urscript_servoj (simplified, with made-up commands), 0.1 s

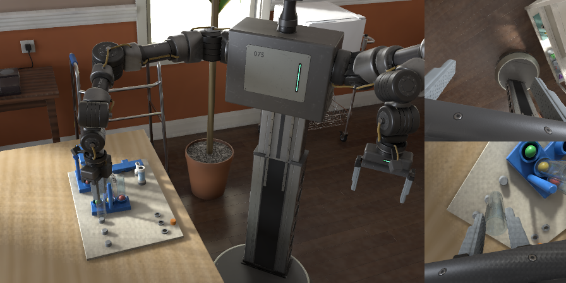R joints 91 43 -112 74 -70 6 27, 575 -424 158, 0 0 -100, -100 -9 0, 29. L joints -42 137 39 108 -66 27 145, 490 392 378, 0 0 -100, 0 -100 0, 110. Torso joints 903. Base. Camera 1552 354 1091, -79 -32 -52, -39 92 4
right: servoj([1.5833, 0.7565, -1.9476, 1.2971, -1.2177, 0.1069, 0.4690])
right: rq_move(187)
left: servoj([-0.7372, 2.3840, 0.6763, 1.8838, -1.1546, 0.4658, 2.5298])
left: rq_move(0)
set_torso([0.903])
set_base([0.000, 0.000, 0.0000])

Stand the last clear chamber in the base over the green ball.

right: servoj([1.5975, 0.9064, -1.9440, 1.4338, -1.2272, 0.0677, 0.4461])
right: rq_move(192)
left: servoj([-0.7380, 2.3840, 0.6755, 1.8820, -1.1544, 0.4655, 2.5280])
set_base([0.000, 0.000, 0.0003])
